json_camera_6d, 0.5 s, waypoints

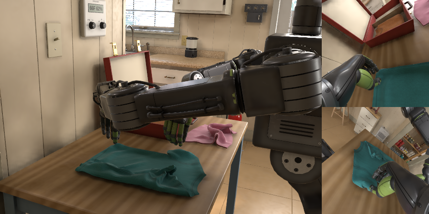R 70 117 1069, -6 97 25, -46 20 -87, 20, tips 15 29 124, 21 64 125, 4 64 125, -12 65 121, -28 67 109. L -160 110 1087, -5 95 30, 7 30 -95, 19, tips 15 -30 124, 21 -64 125, 4 -64 125, -13 -64 121, -27 -66 109. Base. Camera 461, 4 -96 -27
{"right": {"position": [0.070, 0.117, 1.069], "rotation": [0.887, 0.163, -0.432, -0.458, 0.197, -0.867], "gripper": 0.020, "thumb": [0.015, 0.029, 0.124], "index": [0.021, 0.064, 0.125], "middle": [0.004, 0.064, 0.125], "ring": [-0.012, 0.065, 0.121], "little": [-0.028, 0.067, 0.109]}, "left": {"position": [-0.160, 0.110, 1.087], "rotation": [0.997, 0.023, 0.080, 0.069, 0.304, -0.950], "gripper": 0.019, "thumb": [0.015, -0.030, 0.124], "index": [0.021, -0.064, 0.125], "middle": [0.004, -0.064, 0.125], "ring": [-0.013, -0.064, 0.121], "little": [-0.027, -0.066, 0.109]}, "base": [0.000, 0.000, 0.000]}

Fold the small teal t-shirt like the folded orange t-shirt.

{"right": {"position": [0.089, 0.144, 1.058], "rotation": [0.887, 0.164, -0.432, -0.458, 0.187, -0.869], "gripper": 0.022, "thumb": [0.015, 0.028, 0.124], "index": [0.021, 0.065, 0.125], "middle": [0.004, 0.065, 0.125], "ring": [-0.012, 0.065, 0.121], "little": [-0.027, 0.067, 0.109]}, "left": {"position": [-0.163, 0.130, 1.100], "rotation": [0.996, 0.023, 0.081, 0.070, 0.304, -0.950], "gripper": 0.019, "thumb": [0.015, -0.029, 0.124], "index": [0.021, -0.064, 0.125], "middle": [0.004, -0.064, 0.125], "ring": [-0.013, -0.064, 0.121], "little": [-0.027, -0.066, 0.109]}, "base": [0.000, 0.000, 0.000]}
